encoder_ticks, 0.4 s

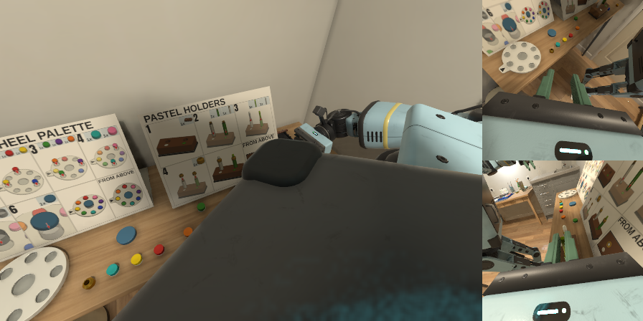R joints 114 121 -121 103 -18 74 69, 244 -468 154, 42 87 -24, 90 -44 -1, 10. L joints 71 80 -46 111 -50 71 121, 412 296 248, 7 -77 -63, -99 -10 2, 34. Torso joints 468. Base. Head -54 46. Camera 120 -66 548, 41 -57 -72, -81 -58 0
3346,3422,672,3224,1843,2890,2828,10,2860,2957,1521,3313,1476,2854,3425,34,468,0,0,2048,1429,2569

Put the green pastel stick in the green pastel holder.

3348,3413,653,3215,1849,2886,2809,0,2862,2958,1523,3314,1476,2855,3426,34,467,0,0,2048,1429,2569
